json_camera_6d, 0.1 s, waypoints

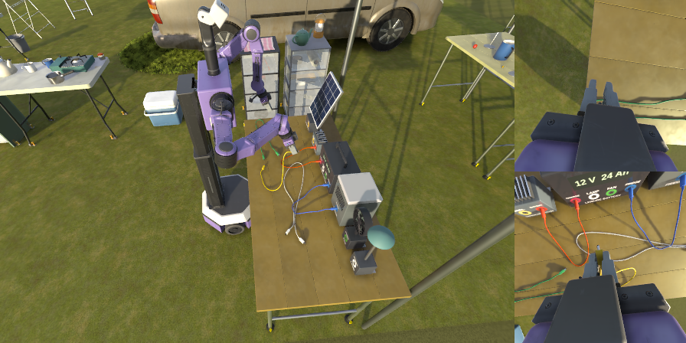R 197 -111 1340, 41 58 70, 7 74 -66, 12. L 89 -443 1780, 42 59 69, 2 75 -66, 17. Base. Camera 1154, -4 -66 -75
{"right": {"position": [0.197, -0.111, 1.340], "rotation": [0.907, -0.326, -0.267, 0.073, 0.745, -0.663], "gripper": 0.012}, "left": {"position": [0.089, -0.443, 1.780], "rotation": [0.908, -0.292, -0.301, 0.025, 0.754, -0.656], "gripper": 0.017}, "base": [0.000, 0.000, 0.000]}

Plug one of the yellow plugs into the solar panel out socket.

{"right": {"position": [0.197, -0.181, 1.413], "rotation": [0.907, -0.325, -0.269, 0.072, 0.748, -0.659], "gripper": 0.000}, "left": {"position": [0.088, -0.443, 1.780], "rotation": [0.909, -0.290, -0.301, 0.021, 0.751, -0.660], "gripper": 0.017}, "base": [0.000, 0.000, 0.000]}
